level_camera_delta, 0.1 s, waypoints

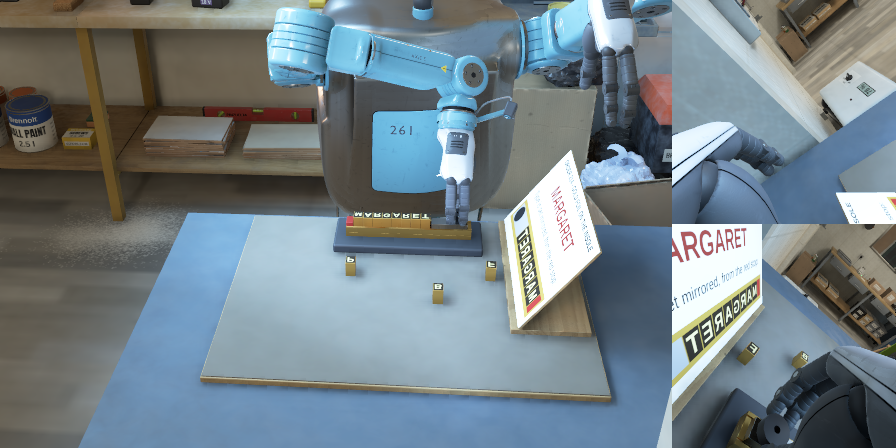R 185 744 1207, 1 100 0, -23 0 -97, 21, tips 13 28 124, 24 64 125, 6 63 125. L 339 468 1040, 0 100 0, -9 0 100, 96, tips 15 12 123, 21 -106 124, 4 -106 125. Camera 816, -1 53 85, 100 3 0

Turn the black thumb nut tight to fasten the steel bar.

R500500500500509501503t501500500i500503500m500501500 L500501500
